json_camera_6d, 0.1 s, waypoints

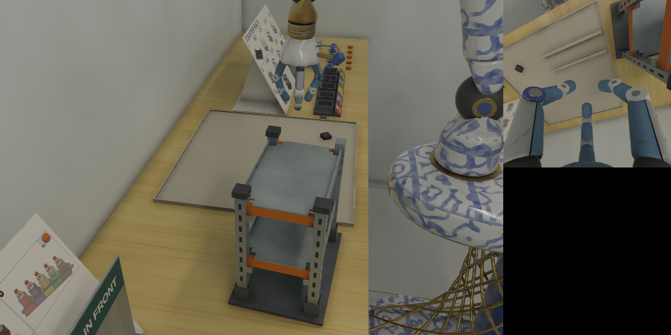R 105 -159 1088, 0 82 57, -89 26 -38, 40, tips 0 -28 146, 24 14 147, -24 14 147. Base. Camera 749, 0 -84 -55
{"arm": {"position": [0.105, -0.159, 1.088], "rotation": [0.462, 0.503, -0.730, -0.887, 0.261, -0.381], "gripper": 0.040, "thumb": [0.000, -0.028, 0.146], "index": [0.024, 0.014, 0.147], "middle": [-0.024, 0.014, 0.147]}, "base": [0.000, 0.000, 0.000]}

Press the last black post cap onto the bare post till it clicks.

{"arm": {"position": [0.118, -0.174, 1.115], "rotation": [0.303, 0.542, -0.784, -0.953, 0.177, -0.246], "gripper": 0.040, "thumb": [0.000, -0.028, 0.146], "index": [0.024, 0.014, 0.146], "middle": [-0.024, 0.014, 0.147]}, "base": [0.000, 0.000, 0.000]}
